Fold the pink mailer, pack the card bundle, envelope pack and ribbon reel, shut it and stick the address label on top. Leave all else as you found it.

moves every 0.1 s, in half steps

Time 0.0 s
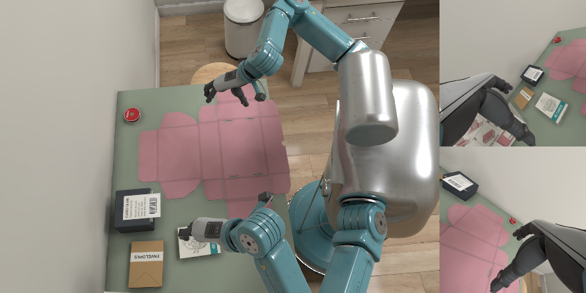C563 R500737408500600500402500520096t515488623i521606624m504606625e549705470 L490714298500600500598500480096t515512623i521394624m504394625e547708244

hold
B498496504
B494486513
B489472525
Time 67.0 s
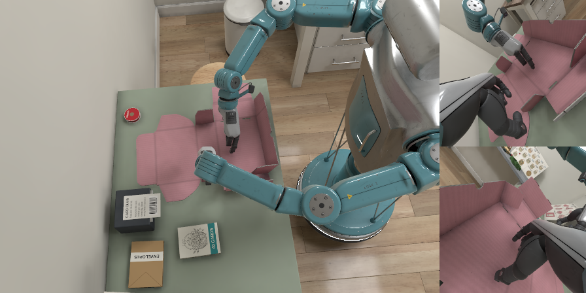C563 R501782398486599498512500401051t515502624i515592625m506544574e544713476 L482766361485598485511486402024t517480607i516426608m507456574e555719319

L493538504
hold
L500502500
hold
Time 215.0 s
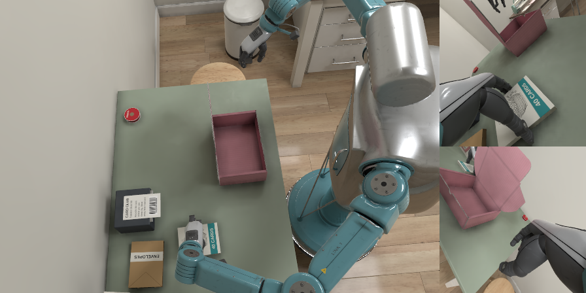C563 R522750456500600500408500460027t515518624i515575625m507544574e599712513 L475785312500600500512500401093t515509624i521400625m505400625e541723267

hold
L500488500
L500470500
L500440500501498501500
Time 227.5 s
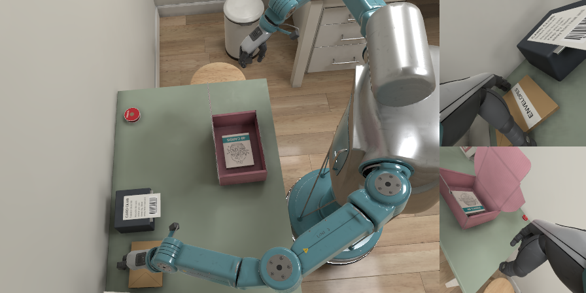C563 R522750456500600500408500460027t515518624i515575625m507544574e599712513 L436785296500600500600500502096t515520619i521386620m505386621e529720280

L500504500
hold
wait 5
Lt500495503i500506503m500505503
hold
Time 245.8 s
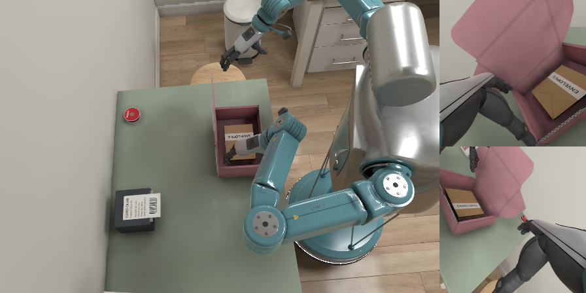C563 R516750457499600501409500459096t515468611i521625611m504624614e594712511 L514758369500600500600500504096t515514622i521396625m504392625e519705300

R403508517504490502500t500510507i500487509m500487509
R403506517506490503500i500487509m500487508
R403506517505492506500t500504502i500488507m500488506
R403508517505492506500t500503501i500488506m500487503e432500462
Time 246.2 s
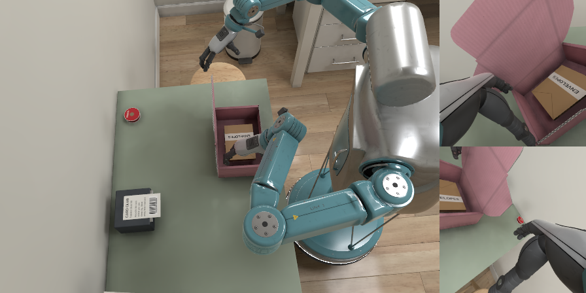C563 R492753461498600504413500452096t515479618i521608623m504607625e579715505 L514758369500600500600500504096t515514622i521396625m504392625e519705300

R402506518507492504500t500504502i500487503m500487501e431496455
R402506518507490504500t500507504i500489502m500488500e428498447
R402506518506490503500t500508504i500494500m500494500e427498437
R425504513504494504500t500510504i500496500m500496500
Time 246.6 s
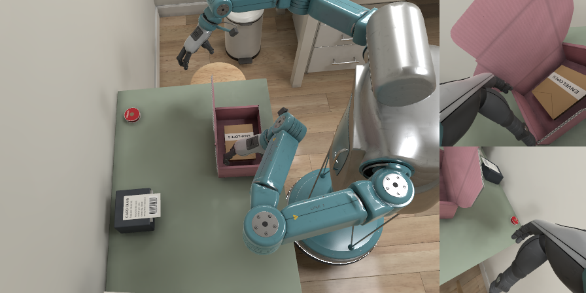C563 R471754464496600508416501446094t515487622i521596625m504595625e563714493 L514758369500600500600500504096t515514622i521396625m504392625e519705300

R463502507t500512503
Rm500499500
R500498503501500501500t500506500
R500500500t500504500
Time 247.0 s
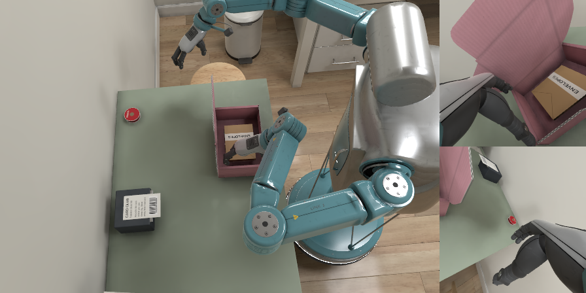C563 R469754465494599509416500445082t515497625i521594626m504593625e560714489 L514758369500600500600500504096t515514622i521396625m504392625e519705300

Rt500503500
R501500501i500497500m500499500
Ri500499500m500500501 B500499501
R501500504t500503500m500499500 B500499503
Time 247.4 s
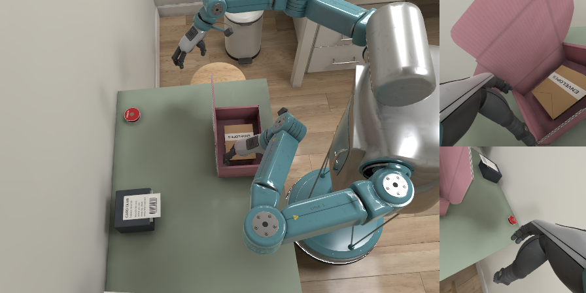C563 R469754465494599509417500445078t515500625i521592626m504593626e560714490 L514758369500600500600500505096t515514622i521395625m504392625e519705300

R503500506500502500500t500501500m500501500 B499499504
R503500506 B499499504
R505500506500502500500m500501500 B499498504
R505500509 B500498505
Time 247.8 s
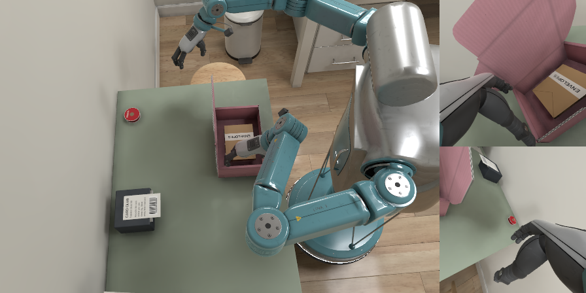C563 R469754465494599509416500445077t515501625i521593626m504594625e560714490 L515758368500600500600500506096t515514622i521395625m504392625e521705299

R507500510500502500500 B500498506
R505500509500504500500 B499497507
R505500511500504500500 B499497508
R508500514500504500500 B499497508
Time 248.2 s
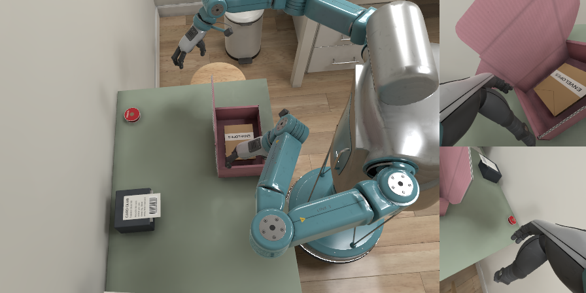C563 R469754465494599509416500445077t515501625i521593626m504594625e559714492 L515758367500600500600500508096t515514622i521395624m504392625e523705298

R508502514 B499497509
R508500514500504500500 B498496510
R509498516500504500500 B498496510
R511500517500504500500 B499496511
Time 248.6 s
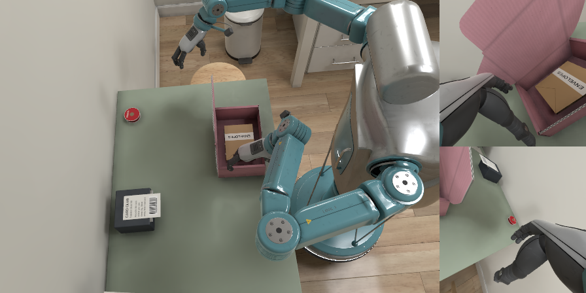C563 R469754465494599509417500445077t515501625i521593626m504594625e559714493 L517758365500600500599500511096t515514622i521395624m504392625e526705296

R511502517500506500500 B499496512
R509500519500506500500 B498495513
R512498522500506500500 B498495513
R513498523500506500500 B498495513
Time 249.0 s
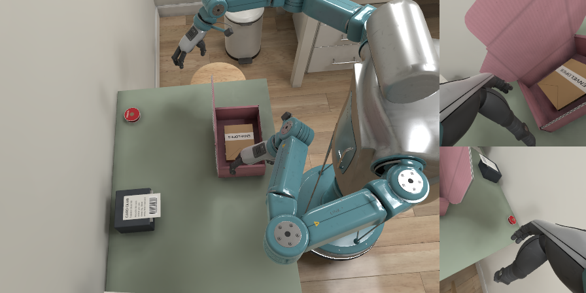C563 R469754465494599509416500445077t515501625i521593626m504594625e559715496 L518758363500600500599500515096t515514622i521395624m504392625e531705294

R512500522499506499500 B498494514
R513500523500506500500 B498494515
R515500525500506500500 B498494516
R515500525500506500500 B498494517
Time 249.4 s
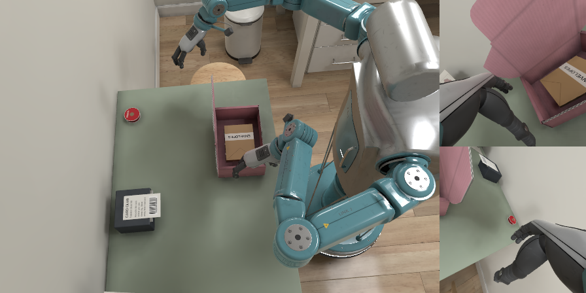C563 R469754465494599509416500445077t515501625i521593626m504594625e558715499 L521758360500600500598500520096t515514622i521395624m504392625e536705292

R515502525500506500500 B498494517
R516502526500508500500 B498493517
R516500529500508500500e521492519 B498493518
R516498529500508500500 B497493519
